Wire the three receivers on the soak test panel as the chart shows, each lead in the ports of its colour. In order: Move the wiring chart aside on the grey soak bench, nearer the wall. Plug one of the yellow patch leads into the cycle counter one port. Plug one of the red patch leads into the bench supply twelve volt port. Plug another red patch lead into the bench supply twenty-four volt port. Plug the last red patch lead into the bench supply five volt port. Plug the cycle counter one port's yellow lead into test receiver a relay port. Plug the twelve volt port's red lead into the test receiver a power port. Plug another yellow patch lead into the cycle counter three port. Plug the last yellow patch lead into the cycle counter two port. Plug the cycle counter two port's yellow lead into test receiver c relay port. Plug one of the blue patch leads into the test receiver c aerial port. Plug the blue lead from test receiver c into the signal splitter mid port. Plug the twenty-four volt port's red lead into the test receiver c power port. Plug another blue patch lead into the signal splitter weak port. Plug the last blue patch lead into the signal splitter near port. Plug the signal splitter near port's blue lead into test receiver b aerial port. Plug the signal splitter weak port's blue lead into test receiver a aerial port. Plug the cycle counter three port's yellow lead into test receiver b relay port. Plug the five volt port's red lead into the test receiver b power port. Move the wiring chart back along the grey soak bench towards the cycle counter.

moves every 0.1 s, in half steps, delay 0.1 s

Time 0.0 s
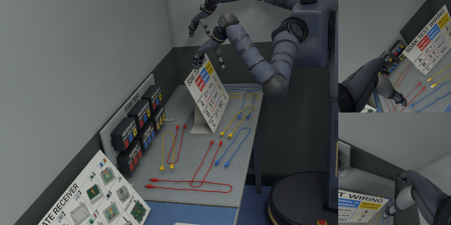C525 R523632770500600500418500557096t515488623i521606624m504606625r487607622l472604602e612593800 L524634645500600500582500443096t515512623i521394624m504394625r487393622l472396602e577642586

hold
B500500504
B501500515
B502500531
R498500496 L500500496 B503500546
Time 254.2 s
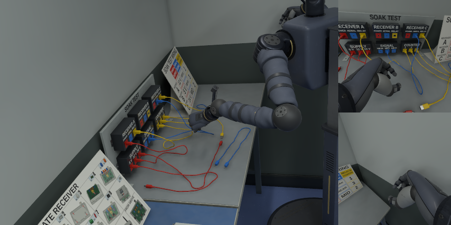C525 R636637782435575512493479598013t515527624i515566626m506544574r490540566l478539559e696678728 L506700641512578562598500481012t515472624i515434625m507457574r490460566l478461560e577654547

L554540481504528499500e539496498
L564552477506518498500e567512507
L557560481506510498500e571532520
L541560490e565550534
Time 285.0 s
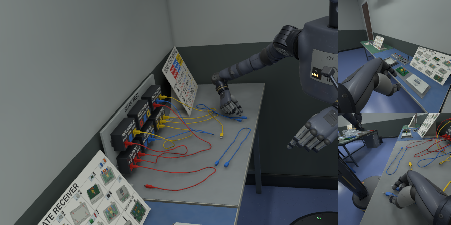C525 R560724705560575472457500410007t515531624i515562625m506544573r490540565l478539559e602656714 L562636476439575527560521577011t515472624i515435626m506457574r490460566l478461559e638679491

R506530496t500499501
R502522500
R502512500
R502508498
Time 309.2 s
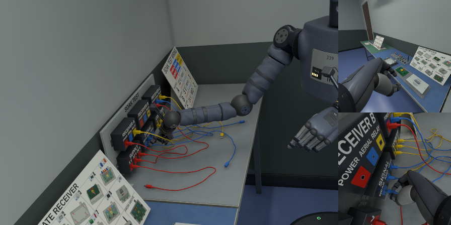C525 R448716643429571501532531589000t517537624i516558626m507545562r490543556l478542551e552679634 L562636476439575527560521577011t515472624i515435626m506457574r490460566l478461559e638679491

Rt502520492i503479491
Rt503522491i505477490
Rt503523490i505475489
R498502502500498500500
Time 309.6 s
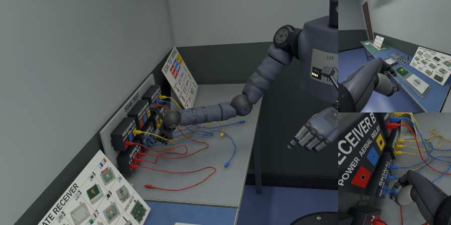C525 R447716643429571501532531589000t517537624i516558626m507545563r490543556l478542551e552679634 L562636476439575527560521577011t515472624i515435626m506457574r490460566l478461559e638679491

R496502502500498502500
R492502504
R490500504498500500500
R488500502498502500500
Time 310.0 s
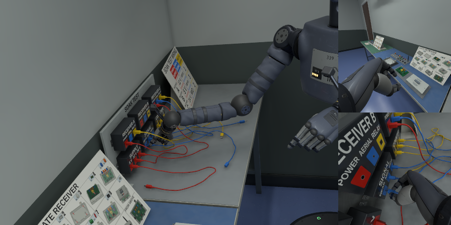C525 R447717644429570500531531590000t516538624i516558626m507545563r490543556l478542551e552679635 L562636476439575527560521577011t515472624i515435626m506457574r490460566l478461559e638679491

R488502502498504500500
hold
R492498502
R492500502
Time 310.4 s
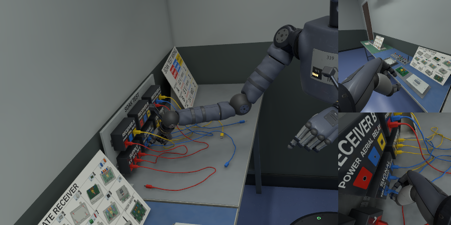C525 R446717644429571501533532589000t516538624i516558626m507545563r490543556l478542551e550678634 L563636476439575527560521577011t515472624i515435626m506457574r490460566l478461559e638679491

hold
hold
R490500502500502500500t505525489i506472487
R486500503498504500500t505527487i506470485
R486500505498500500500t505528487i506469484
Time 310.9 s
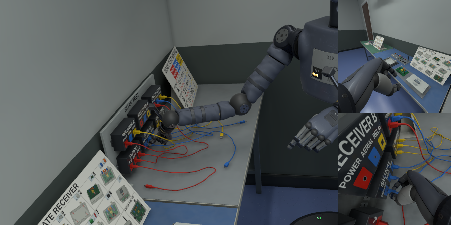C525 R446717644429571501534532588000t516538624i516558626m507545563r490543556l478542551e550677634 L563636476439575527560521577011t515472624i515435626m506457574r490460566l478461559e638679491

R486500507500496502500
R484500505500504500500
R482498501498512498500
R482500499498512498500
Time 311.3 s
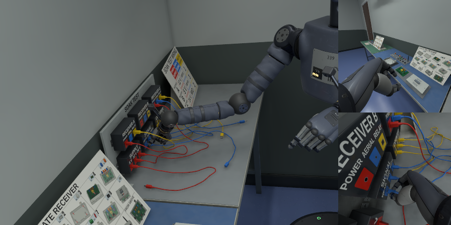C525 R446717644430571502535533588000t515538624i516558626m507545563r490543556l478542551e548676634 L563636476439575527560521577011t515472624i515435626m506457574r490460566l478461559e638679491

R484504499
R488504502500494504500
R492504506502486506500
R490502506
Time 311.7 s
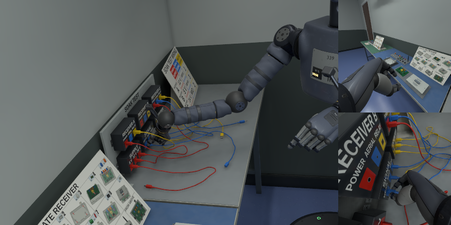C525 R445717644430572504539533586000t515538624i516559626m507545563r490543556l478542551e546674633 L563636476439575527560521577011t515472624i515435626m506457574r490460566l478461559e638679491

R488500502500500500500t507527487
R488500500
R488500500500502500500
hold
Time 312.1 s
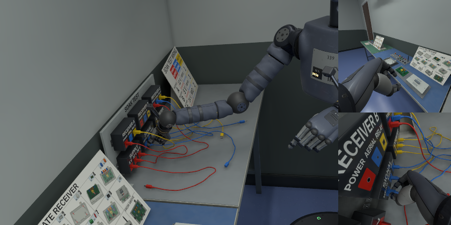C525 R445717644430571502536533587000t515538623i516559626m507545563r490543556l478542551e547675633 L563636476439575527560521577011t515472624i515435626m506457574r490460566l478461559e638679491

hold
R498500500
R506498498
hold
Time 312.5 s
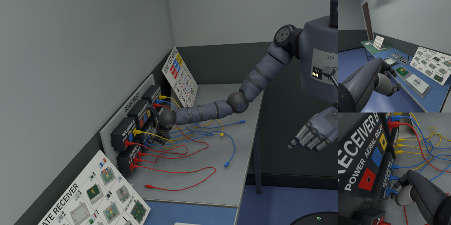C525 R445717644430571503537533587000t516538624i516559626m507545563r490543556l478542551e548675633 L563636476439575527560521577011t515472624i515435626m506457574r490460566l478461559e638679491

R502498500t505521491i504476489
R500498500t501507498i501492498
Rt499499500i500501500
Rt499498500i500502500
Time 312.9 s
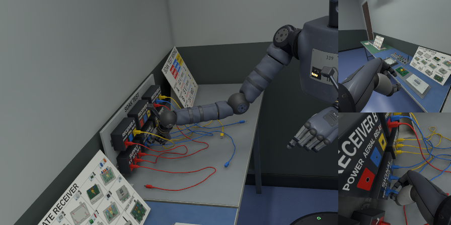C525 R445717644430571502536533587000t517538624i516559626m507545563r490543556l478542551e548676633 L562636476439575527560521577011t515472624i515435626m506457574r490460566l478461559e638679491

Rt500497500i500503500
Rt501496500i500503500
Rt500494500i500505499m500498503r500498504l500499504
Rt499495500i499503499m500499504r500499504l500499503
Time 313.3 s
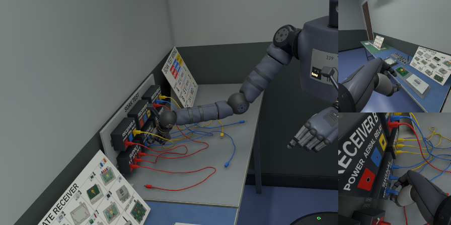C525 R445716644430571502536533587004t516535624i516562626m507545563r490543556l478542551e548676633 L562636476439575527560521577011t515472624i515435626m506457574r490460566l478461559e638679491

Ri499501499m499500505r500498507l501498506
Rm499499504l500500503
Ri500499500m500498505r500500503l500500503
Rm500498504r500500502l500500502
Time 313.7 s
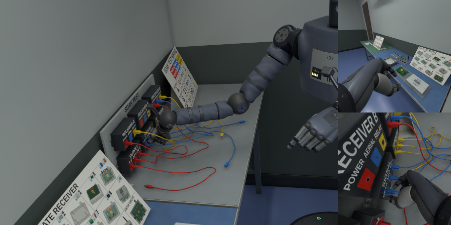C525 R445716644430571502536533587010t516530624i515565625m506544568r490540563l478540556e548676633 L562636476439575527560521577011t515472624i515435626m506457574r490460566l478461559e638679491

Rr500500502
Rm500500502
Rm500501502r500500501l501500501
R502496500t500498500i500501500r500500501
R510476498
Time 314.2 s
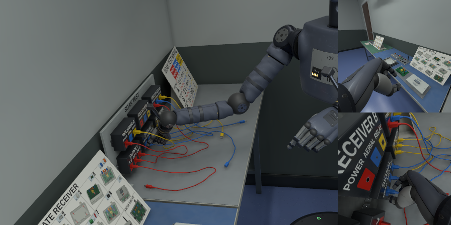C525 R445716644430571502536533587009t515529624i515565625m507542573r490541565l478540559e548676633 L562636476439575527560521577011t515472624i515435626m506457574r490460566l478461559e638679491

R520452495m500501501l500499501
R530424493
R540408490e514514503
R544400496e510512508
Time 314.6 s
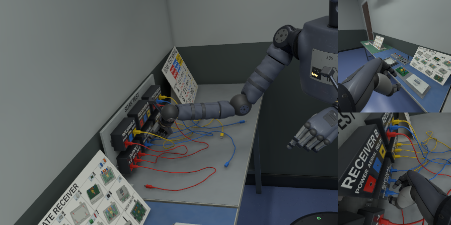C525 R449707643430571502536533587012t515528624i515566625m507543574r490540566l479539560e551679633 L562636476439575527560521577011t515472624i515435626m506457574r490460566l478461559e638679491

R545404512
R548420540
R549440566
R544466588502500498500
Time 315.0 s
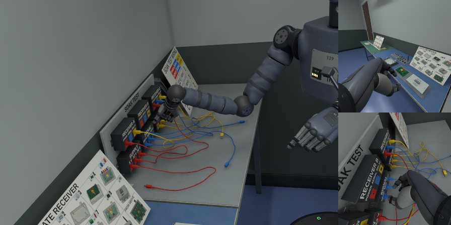C525 R459687646430571502536533587012t515527624i515566625m507543574r490540566l478539560e553681636 L562636476439575527560521577011t515472624i515435626m506457574r490460566l478461559e638679491

R538486603508500498500
R532502605516496495500e529516575
R528512603522494493500e533514579
R516536593524494491500e537512567
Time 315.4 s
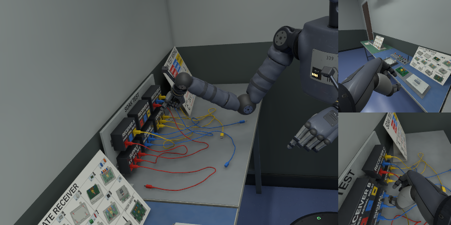C525 R467683667431572505535527589012t515527624i515566625m507543574r490540566l478539560e559685649 L562636476439575527560521577011t515472624i515435626m506457574r490460566l478461559e638679491

R503562578524494493500e536512551
R486584553524494493500e529510533
R475596529522494493500e517504515
R472590513518496495500e504500502
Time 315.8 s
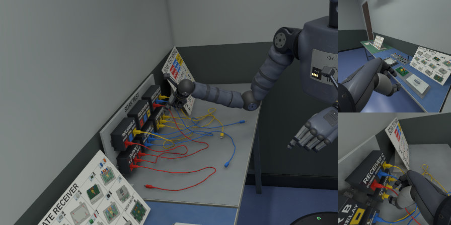C525 R468695684435574515532510594012t515527624i515566625m507543574r490540566l478539560e566687660 L562636476439575527560521577011t515472624i515435626m506457574r490460566l478461559e638679491

R474578507512498498500
R480562505
R484546503
R490530502
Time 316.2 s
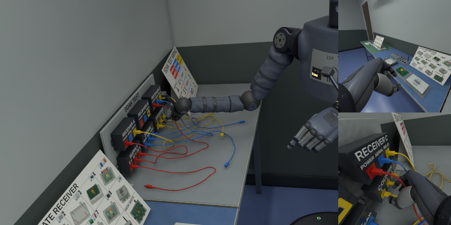C525 R463712686436574520530500595012t515527624i515566625m507543574r490540566l478539560e565687660 L562636476439575527560521577011t515472624i515435626m506457574r490460566l478461559e638679491

R494520500
hold
R500502500
hold
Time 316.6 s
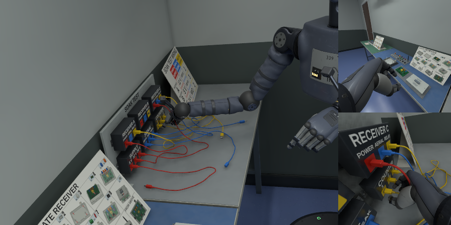C525 R461717687436574520530500595012t515527624i515566625m507543574r490540566l478539560e564687659 L562636476439575527560521577011t515472624i515435626m506457574r490460566l478461559e638679491

hold
hold
R496502502
R492504502
R490504502
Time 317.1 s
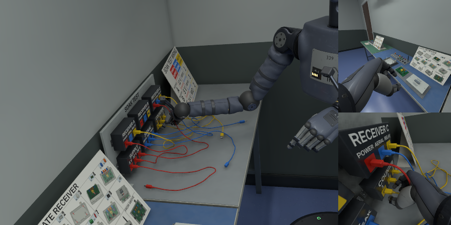C525 R461717687436574520530500595012t515527624i515566625m507543574r490540566l478539560e564687659 L562636476439575527560521577011t515472624i515435626m506457574r490460566l478461559e638679491

R490504502
hold
hold
hold
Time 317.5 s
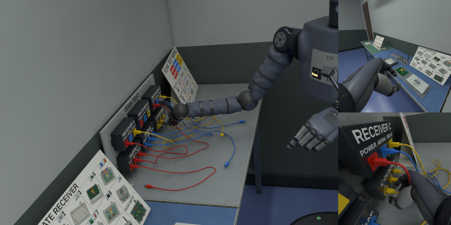C525 R459718687436574520530500595012t515527624i515566625m507543574r490540566l478539560e562686658 L562636476439575527560521577011t515472624i515435626m506457574r490460566l478461559e638679491

Rt500504500i500495500
hold
Ri500495500
Rt499503500i500495500
Rt499503500i500495500
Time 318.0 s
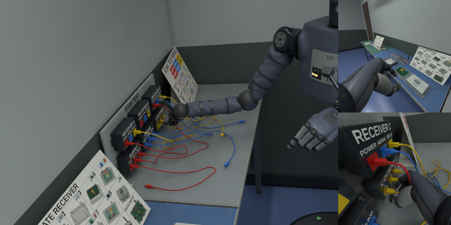C525 R459718687436574520530500595007t516531624i516562626m507543574r490540566l478539560e563686658 L562636476439575527560521577011t515472624i515435626m506457574r490460566l478461559e638679491

Ri500499500
Rt500501500i500497499
Rt501509497i502488496m500500499r500500499l500501498
Rt502518494i504479492m500500497r500500497l501500497
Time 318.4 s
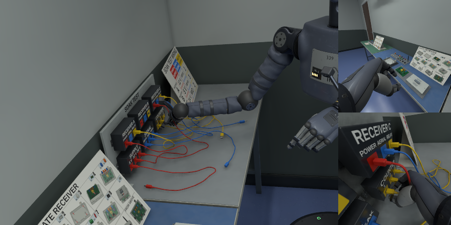C525 R459718687436574520530500595004t515532624i516560626m507544574r490540566l478539560e563686658 L562636476439575527560521577011t515472624i515435626m506457574r490460566l478461559e638679491

Rt503524491i505475489l501501497
Rm500500497r500500497l501501497
Rm500500497r500500497
Rm500500497r500500497l500500498
Rm500500497r500500497l500500498
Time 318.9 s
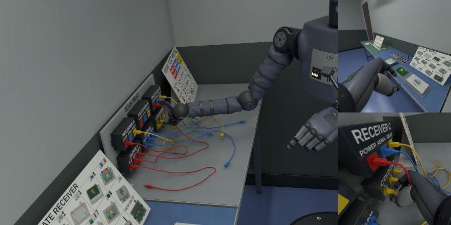C525 R459718687436574520530500595002t515534624i516558625m507544570r490540561l479540555e563686658 L562636476439575527560521577011t515472624i515435626m506457574r490460566l478461559e638679491

hold
R498498500500502500500t503528488i506471486m500500497r500501497l500501498
R496496498500508500500t503529487i506470485m500500497l500501498
R496496496498514500500m500500497r500501498l500501498
R494496494496516502500t504530487m500500497r500501498
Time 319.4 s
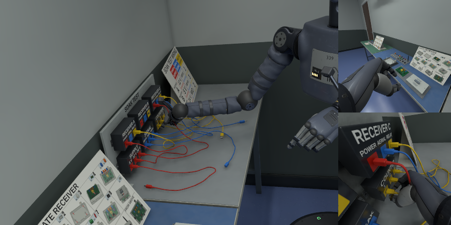C525 R459718687437574522533500594002t515534624i516557625m507544566r490541558l478541553e561685657 L562636476439575527560521577011t515472624i515435626m506457574r490460566l478461559e638679491

R492498496496512502500i506469484m500501498
R492498500498502502500
R492496500500500500500
R490496498500508500500
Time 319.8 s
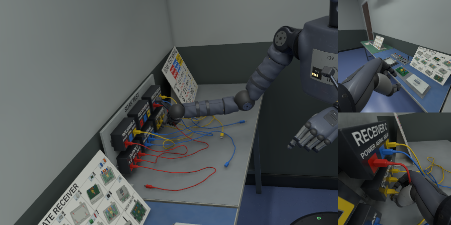C525 R459717687438574525540502592002t513535624i516558626m507545563r490542556l478541551e558684655 L562636476439575527560521577011t515472624i515435626m506457574r490460566l478461559e638679491

R488498496500512502500
R488502496500510502500
R490502498500500500500
R492500502500488500500
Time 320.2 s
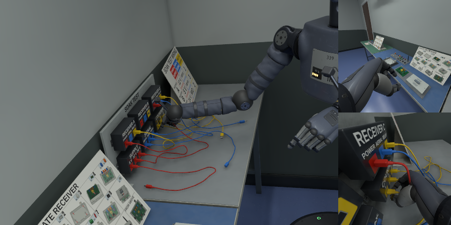C525 R459717687440574529545502589001t512535623i516558626m507545563r490542556l478541551e555682653 L562636476439575527560521577011t515472624i515435626m506457574r490460566l478461559e638679491

R492500504500486502500
R490498502500496502500
R488496498
R488498496498502500500
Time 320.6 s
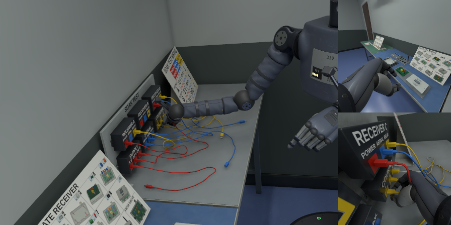C525 R459718687439574527542502591001t512535623i516558626m507545563r490542556l478541551e557683654 L563636476439575527560521577011t515472624i515435626m506457574r490460566l478461559e638679491

R490498498
hold
hold
R498498498
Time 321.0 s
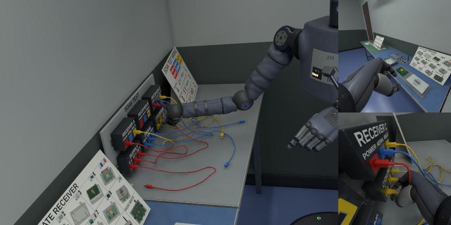C525 R458717687439575527543502590001t512535623i516558626m507545563r490542556l478541551e556682653 L562636476439575527560521577011t515472624i515435626m506457574r490460566l478461559e638679491

R506498498
hold
R500498500r499501500
Rt504521492i504477490m500500502r499500501l500500501
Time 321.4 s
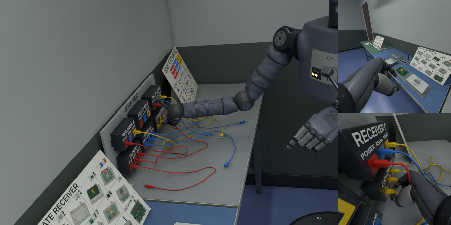C525 R459717687439575527543503590001t513535624i516558626m507545563r490542556l478541551e558683654 L562636476439575527560521577011t515472624i515435626m506457574r490460566l478461559e638679491

Rt503505498i501494497m500497504r500499506l501497503
Rt502494501i500507500m499499509l501498505
Rt502492501i499508500l500499504
Rt502492501i499508500m500501505r500498504l500500503
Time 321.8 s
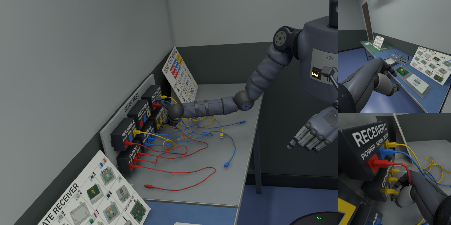C525 R459717687439575527542503591003t514533624i516560625m507543568r490541561l479539554e557683654 L562636476439575527560521577011t515472624i515435626m506457574r490460566l478461559e638679491

Rt500496500i499504500m500500502
Rt500499500i500501500m500500502r500499503l500500502
R500502500t500501500
Ri500499500r500501501l500500502
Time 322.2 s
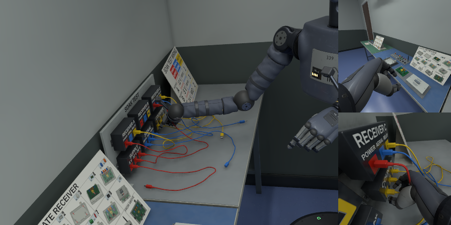C525 R459717687439574527542503591014t515526624i515567625m506544573r490539565l478539558e557683654 L562636476439575527560521577011t515472624i515435626m506457574r490460566l478461559e638679491

hold
Rl501500501
hold
R502496500
R510476498502500500500
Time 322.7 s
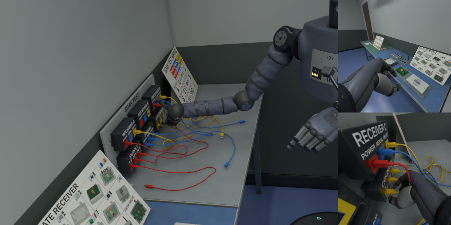C525 R459717687439575527542503591013t515527625i515566626m506544574r490540566l479539560e557683654 L562636476439575527560521577011t515472624i515435626m506457574r490460566l478461559e638679491

R518454493504500500500
R528428491506500498500e515508513
R536410489508498494500e513506520
R538406489510488494500
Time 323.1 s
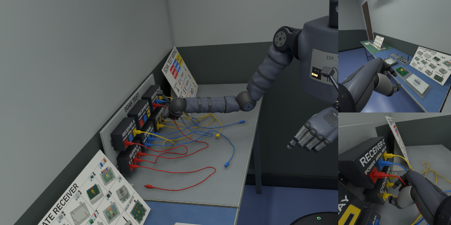C525 R463706685440574529542499591013t515527625i515566626m506544574r490540566l479539560e560685655 L562636476439575527560521577011t515472624i515435626m506457574r490460566l478461559e638679491

R539412486512476496500
R547422480510470496500
R555434468510466496500
R560462454508464498500e560518538
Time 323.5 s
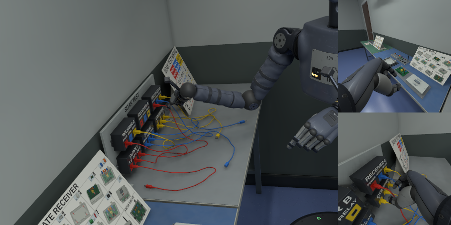C525 R473688681438575523525491596013t515527625i515566626m506544574r490540566l479539560e566687662 L562636476439575527560521577011t515472624i515435626m506457574r490460566l478461559e638679491

R564492441508464500500e571520533
R561514434506464500500e577522525
R557526430506464500500e577518519
R553532426504464500500e571514517
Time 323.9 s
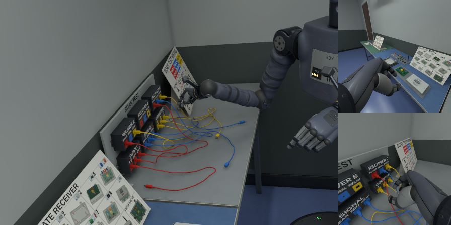C525 R486687668434574510499486599013t515527625i515566626m506544574r490540566l479539560e581692668 L562636476439575527560521577011t515472624i515435626m506457574r490460566l478461559e638679491

R547534422502464500500e565508517
R541534420500464500500e557504516
R539534418500464500500e551502514
R537534416498462498500e545500514
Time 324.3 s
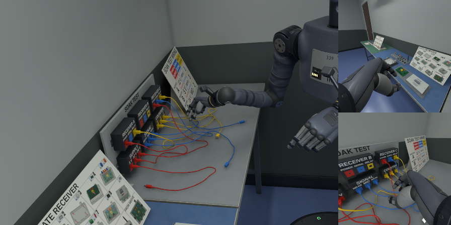C525 R496694651433574493473484595013t515527625i515566626m506544574r490540566l479539560e595694672 L562636476439575527560521577011t515472624i515435626m506457574r490460566l478461559e638679491

R535534417496462498500e539498514
R535534419494464498500e533496513
R535534419494464498500e527494513
R537532420494464496500e523494515
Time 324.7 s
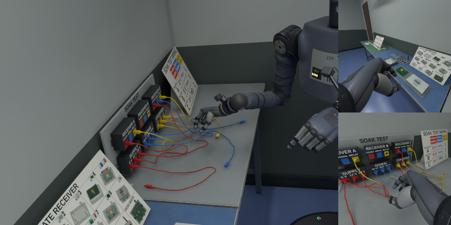C525 R504701632438574474448487585013t515527625i515566626m506544574r490540566l479539560e603693674 L562636476439575527560521577011t515472624i515435626m506457574r490460566l478461559e638679491

R541532424492464494500e521492519
R553530434492464494500e527486529
R566530447492464494500e534478541
R579526469492464492500e540464560
